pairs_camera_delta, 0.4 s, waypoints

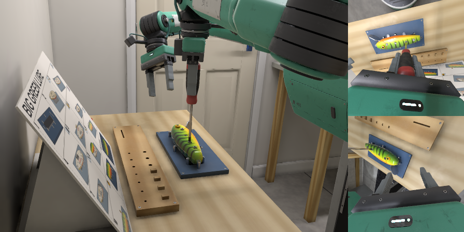R -40 -80 1026, 11 98 -16, -69 19 69, 70. L 43 -67 807, -4 94 34, -10 34 -94, 29. Base. Camera 387, 3 -94 -34

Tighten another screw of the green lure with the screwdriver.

R: position x=+0 y=+0 z=+0 | L: position x=-1 y=-5 z=-2 rotation rx=-0.5 ry=+16.3 rz=+5.6 grip=-10 | base forward=+0 left=+0 turn_left=+0.0
